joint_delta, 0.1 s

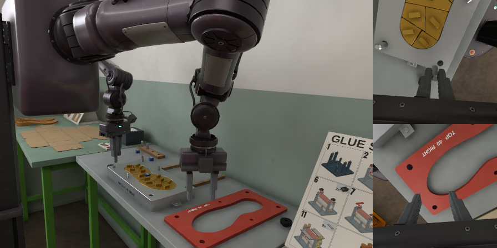R joints 107 78 -131 131 -68 -13 79, 309 -303 94, 0 0 -100, 86 -51 0, 48. L joints 94 46 -120 135 -68 -18 -80, 282 163 89, 1 0 -100, -97 -25 -1, 11. Torso joints 823. Base. Camera -118 -775 399, 61 77 -19, 79 -61 3

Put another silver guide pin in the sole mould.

R500501500501500499500500 L491485502511497490526489 B500500500
